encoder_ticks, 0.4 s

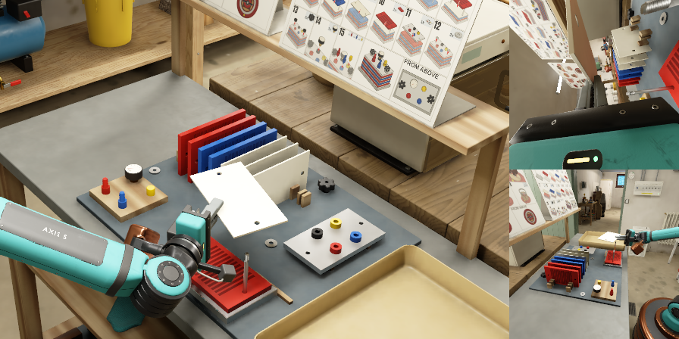R joints 44 -17 133 -76 -71 -28, 543 -179 199, 92 38 6, 6 3 -100, 3. Base. Camera -331 -1087 1146, 60 56 -56, 71 -71 5
2546,1852,3559,1186,1245,1727,3,0,0,2048

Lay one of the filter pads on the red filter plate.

2630,1905,3560,1041,1042,1693,0,0,0,2048
